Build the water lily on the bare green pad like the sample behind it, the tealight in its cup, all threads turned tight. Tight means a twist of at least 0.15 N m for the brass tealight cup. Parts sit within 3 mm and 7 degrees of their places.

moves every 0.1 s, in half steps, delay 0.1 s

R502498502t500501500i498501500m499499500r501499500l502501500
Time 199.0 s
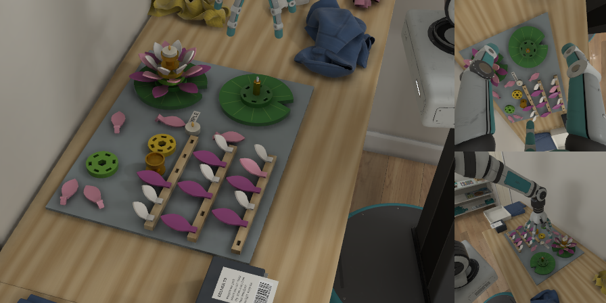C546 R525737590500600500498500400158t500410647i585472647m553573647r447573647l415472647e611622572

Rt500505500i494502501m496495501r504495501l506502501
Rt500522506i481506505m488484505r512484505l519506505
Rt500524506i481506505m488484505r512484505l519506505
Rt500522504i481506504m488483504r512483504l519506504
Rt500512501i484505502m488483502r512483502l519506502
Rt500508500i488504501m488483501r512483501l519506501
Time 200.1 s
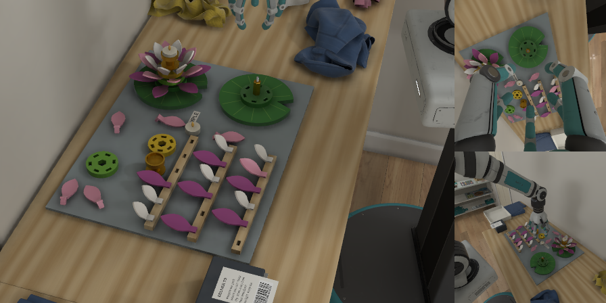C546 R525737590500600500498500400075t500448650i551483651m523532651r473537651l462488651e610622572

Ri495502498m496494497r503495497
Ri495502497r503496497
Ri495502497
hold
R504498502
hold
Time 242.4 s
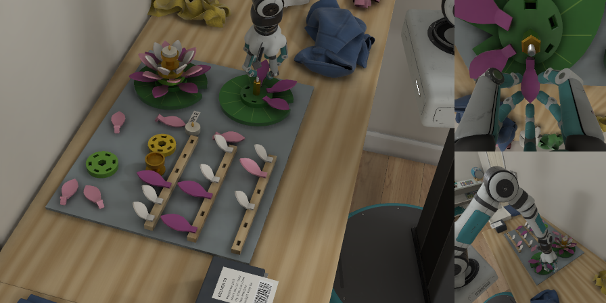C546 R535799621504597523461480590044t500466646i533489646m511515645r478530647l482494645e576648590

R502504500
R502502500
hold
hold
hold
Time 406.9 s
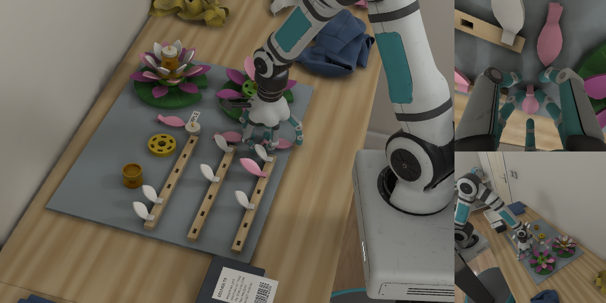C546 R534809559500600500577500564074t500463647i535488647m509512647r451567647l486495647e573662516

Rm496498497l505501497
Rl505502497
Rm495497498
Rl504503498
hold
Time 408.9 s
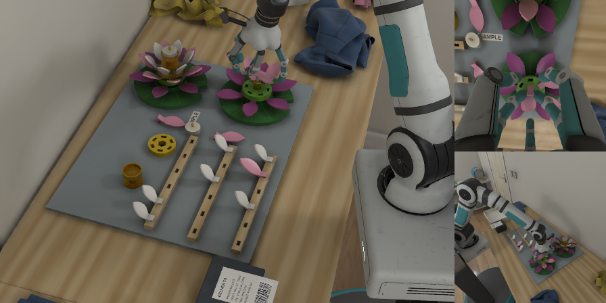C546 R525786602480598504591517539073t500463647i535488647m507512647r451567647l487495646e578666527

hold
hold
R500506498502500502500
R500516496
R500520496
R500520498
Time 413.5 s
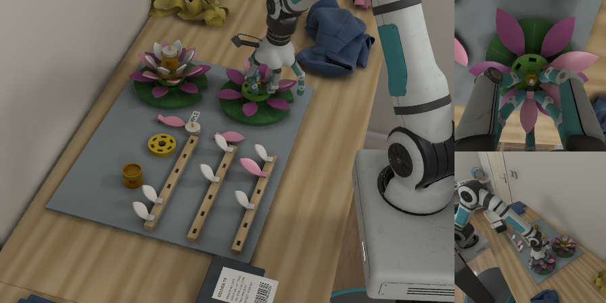C546 R537797599491600504588506546075t500463647i535488647m508514646r451567647l485495646e578667529

Rm502502500l497499500
Rm500498500l501501501
Rl503501501
Rl503501500
hold
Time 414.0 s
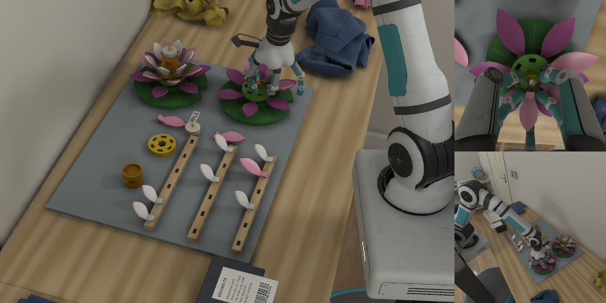C546 R537797599491600504588506546077t500463647i535488647m511516646r451567647l481493647e578667529

hold
R500484500495510494500m500499500
R498474500491518491500
R498480500493514493500
hold
hold
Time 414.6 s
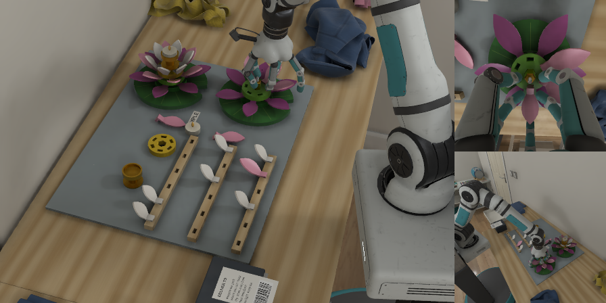C546 R536794599496600500593503538076t500463647i535488647m511515646r451567647l483494646e577668529

hold
Rm495493500l508503500
hold
Rm495493499l508503499
Rm497496500l505502500
Rl503501500
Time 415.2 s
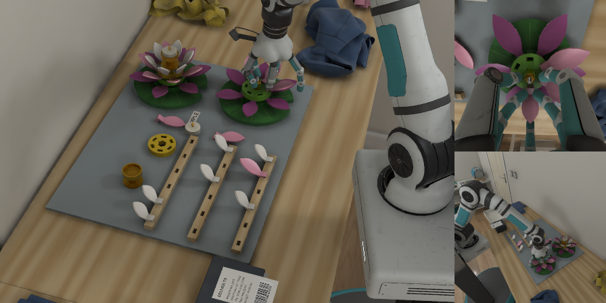C546 R536794599496600500593503538071t500463647i535488647m506508646r451567647l490497646e577668529

hold
hold
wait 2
R500502498
R500506498
R500506498
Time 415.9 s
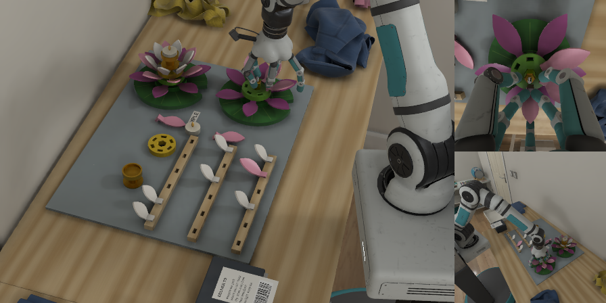C546 R536794599496600500592503538070t500463647i535488647m505507647r451567647l492497647e577668529

R500506500
R498506500
R498506498
R500504498
hold
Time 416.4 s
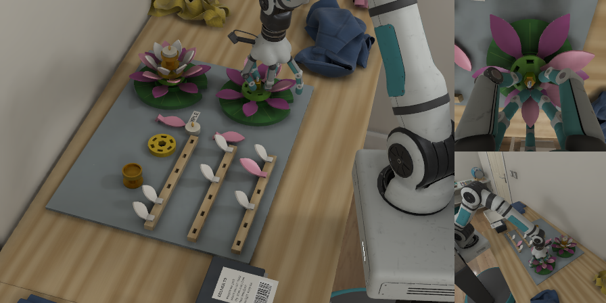C546 R536797599496600500592503538070t500463647i535488647m505507647r451567647l492497647e576669531

Rm499500499
hold
Rm499500499
hold
Rm500500501
Rl500501500
hold
R500488498
R500472498m501500500
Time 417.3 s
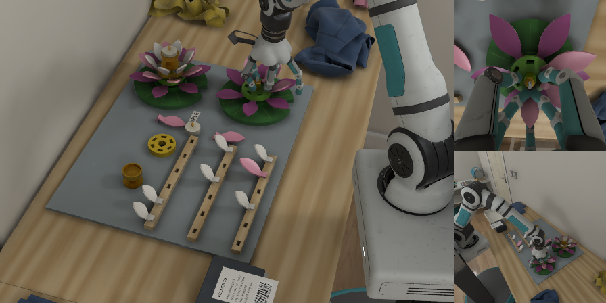C546 R536797599496600500592503538069t500464647i535488647m504507647r451567647l492498647e576669531

R502452496500496502500l501500500
R501440490500488500500
R500450474502466500500
R496470454502442500500
R492486436504418498500m499500500
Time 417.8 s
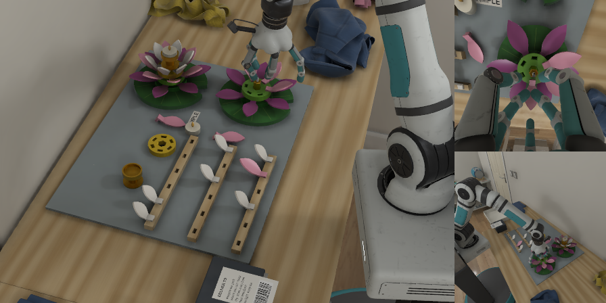C546 R535785595496600500584503555070t500464647i535488647m505507647r451567647l493498647e580663522

R491494424504402498500
R493498418504394500500
R493500418502392500500
R491498419502392498500
R491498419502394498500
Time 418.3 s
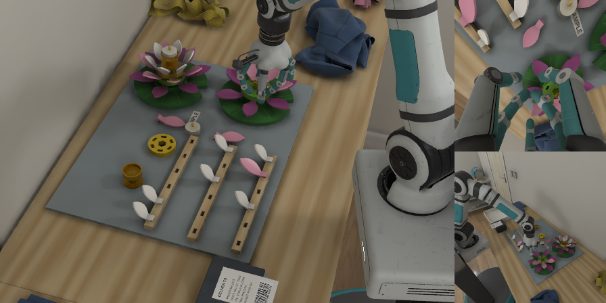C546 R533784574497600501504499600069t500464647i535488647m505507647r451567647l493498647e582656509

R493500418502394498500
R493500420502392498500
R493498420500392498500
R491500421500392498500
R491506421500392500500
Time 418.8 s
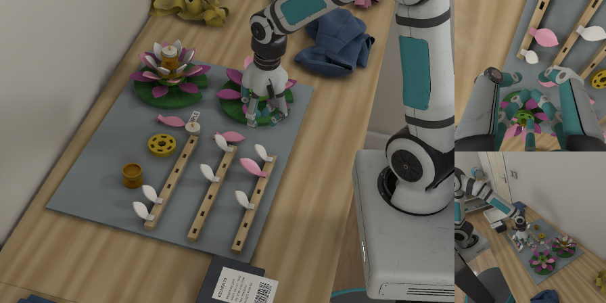C546 R530784552499600501417499555069t500464647i535488647m505507647r451567647l493498647e586653498

R493516420500396498500
R494536430500408498500
R493554442498424500500
R497550464498450500500
R499532484500476500500
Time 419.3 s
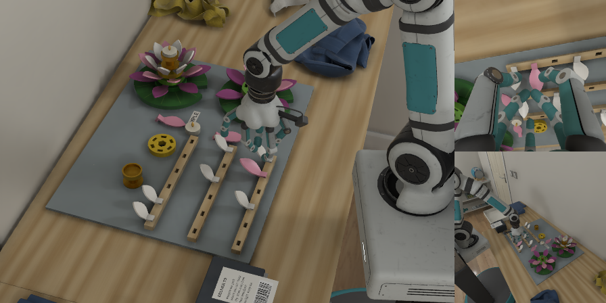C546 R528792534500600500402500478069t500464647i535488647m505507647r451567647l493498647e584653496

R501516494500492500500
hold
hold
hold
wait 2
R500498504
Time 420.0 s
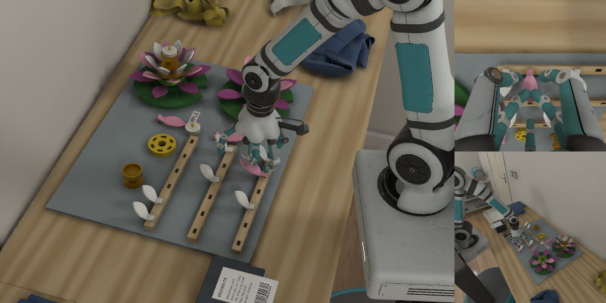C546 R528796532500600500405500468069t500464647i535488647m505507647r451567647l493498647e581654497

hold
R502500502
R502500500
hold
Rt500496500i503499500m505507501r504494500l492497501
Rr512484504
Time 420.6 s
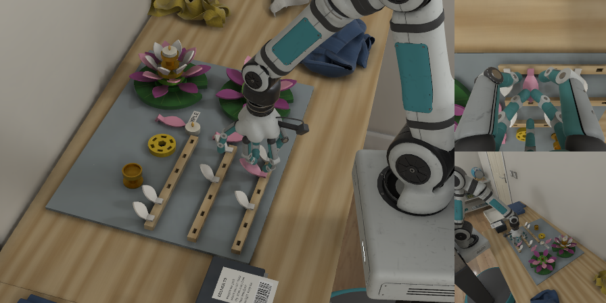C546 R528796532500600500405500468070t500463647i536488647m505508647r452566647l492497647e581654497

Rm505507501r512484503l492497501
Rm505507500r512484502l492497500
Rm505507500r508489500l492497500
Rm505507500r506492499l492497500
Rm505507499r504494498l492498499
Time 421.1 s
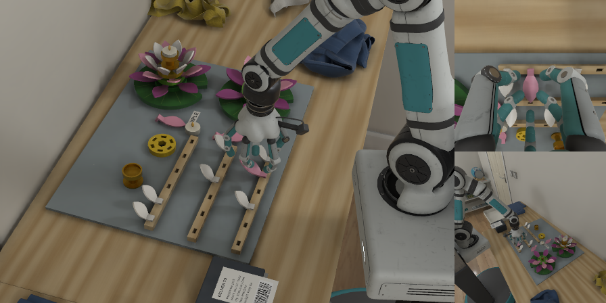C546 R528796532500600500405500468063t500460647i538487647m512517647r467546649l481493647e581654497

Rr503495498l493498499
Rr503496498
hold
hold
R502510500
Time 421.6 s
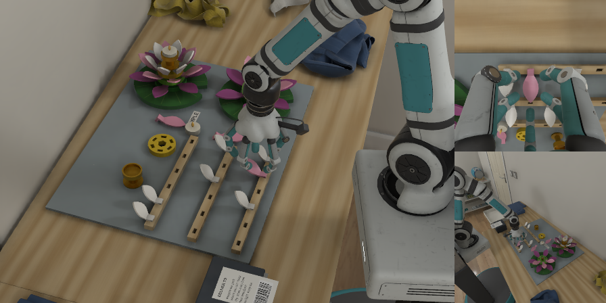C546 R528796532500600500405500468063t500460647i538487647m516523646r471540647l473491646e581654497

R502522498
R502526498
R502524500
R502520500
R500512500
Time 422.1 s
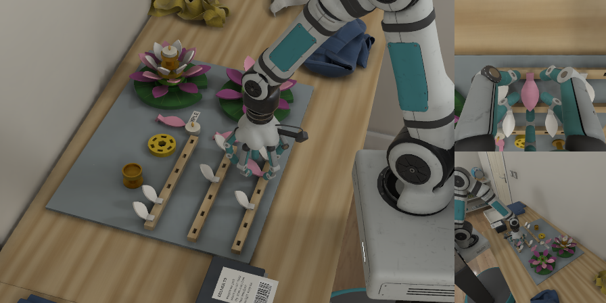C546 R528803532500600500405500468063t500460647i538487647m516523646r471540647l473492646e576656500

R502508500l500499501
R502504502l500498502
hold
Rl500497501
Rl499498500
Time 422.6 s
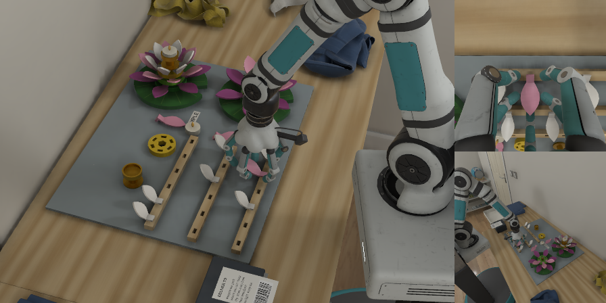C546 R528804532500600500405500468063t500460647i538487647m516523646r471540647l473490648e575656501

Rl499499499
Rm497495500r504495500l502501499
Rl510505498
Rl509506499
Rm498497500r501498500l507504499
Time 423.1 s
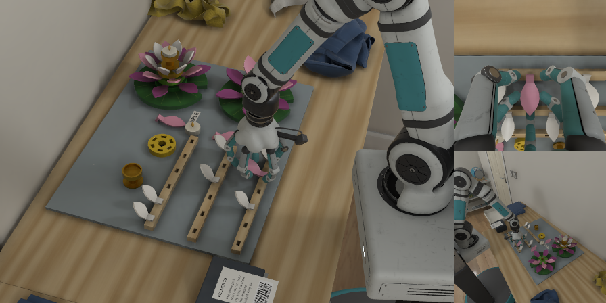C546 R528804532500600500405500468057t500460647i538487647m515520647r474536647l477492647e575656501

Rm496496499l507504498
Rm493494498l507504497
Rm491492496l507504497
Rm490491495l507504496
Rm490490493l507504495
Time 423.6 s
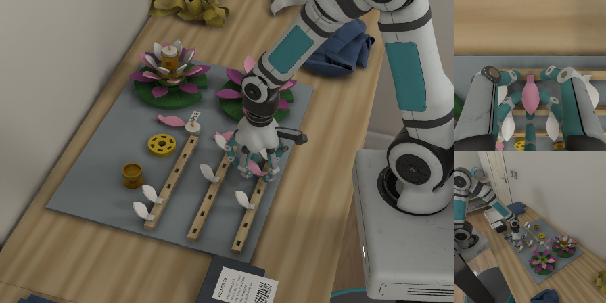C546 R528804532500600500405500468055t500460647i538487647m514519648r475535647l478493647e575656501

Rm490491493
R502500500
hold
hold
R500486500
